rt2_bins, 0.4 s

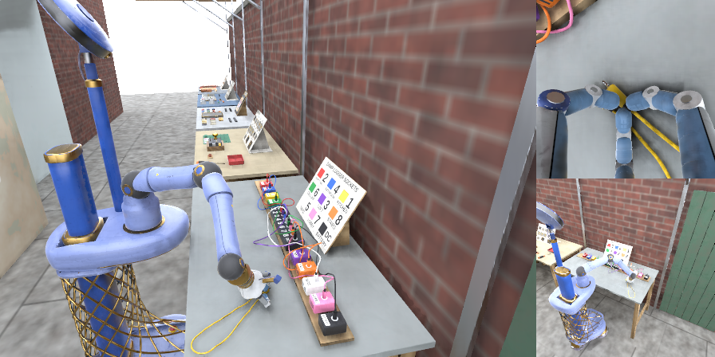R 479 -361 846, 42 39 -82, -59 -57 -57, 10, tips 0 -16 132, 9 4 133, -11 4 132. Base. Camera 344 -1199 1618, 17 91 -38, 98 -19 -2

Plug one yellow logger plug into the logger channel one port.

0 128 129 136 128 128 128 255 128 132 126 124 126 125 132 126 125 128 128 128
